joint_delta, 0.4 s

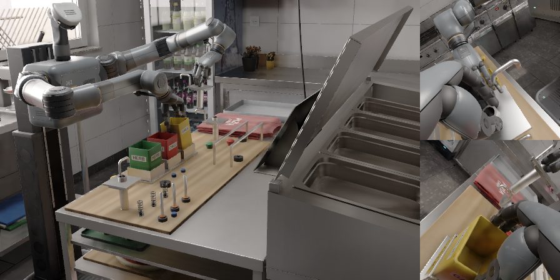R joints 77 49 -65 114 92 -52 -12, 500 84 151, 10 8 -99, 2 100 9, 79, tips 16 1 124, 28 97 125, 6 97 125, -14 43 56. L joints 81 80 -58 82 142 -103 -59, 513 289 274, -21 -2 -98, 13 99 -4, 15, tips 17 -31 123, 25 -60 124, 6 -65 123, -14 -42 56. Torso joints 632. Base. Camera 1389 -1451 649, -41 86 -31, 90 43 -2

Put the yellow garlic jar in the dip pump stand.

R510473493462519476489485t501522500i499489501m500490500r500500500 L501500500500501500501485t504471488i499512495m500517492r500500500 B500500500
